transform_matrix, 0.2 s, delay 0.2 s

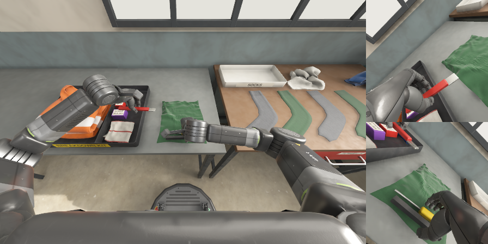R 396 -10 26, 0 0 -100, 99 14 0, 60, tips 15 9 125, 21 84 126, 4 84 126, -13 85 122, -28 87 109. L 484 226 118, 0 0 -100, -100 8 0, 13, tips 15 -31 125, 22 -59 125, 4 -59 125, -12 -59 121, -28 -55 109. Base. Head 0 52. Camera 91 2 562, 58 0 -82, 0 -100 0
right matrix: -0.140 0.990 -0.001 0.396 0.990 0.140 0.003 -0.010 0.004 -0.001 -1.000 0.026; gripper: 0.060; thumb: 0.015 0.009 0.125; index: 0.021 0.084 0.126; middle: 0.004 0.084 0.126; ring: -0.013 0.085 0.122; little: -0.028 0.087 0.109
left matrix: -0.077 -0.997 0.003 0.484 -0.997 0.077 -0.001 0.226 0.000 -0.003 -1.000 0.118; gripper: 0.013; thumb: 0.015 -0.031 0.125; index: 0.022 -0.059 0.125; middle: 0.004 -0.059 0.125; ring: -0.012 -0.059 0.121; little: -0.028 -0.055 0.109
base: 0.000 0.000 0.000
head: 0.002 0.908

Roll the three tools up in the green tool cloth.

right matrix: -0.140 0.990 -0.001 0.396 0.990 0.140 0.004 -0.010 0.004 0.000 -1.000 0.018; little: -0.027 0.087 0.109
left matrix: -0.077 -0.997 0.003 0.484 -0.997 0.077 -0.001 0.226 0.001 -0.003 -1.000 0.119; gripper: 0.000; thumb: 0.014 -0.052 0.118; index: 0.021 -0.048 0.121; middle: 0.005 -0.050 0.121; ring: -0.012 -0.058 0.121
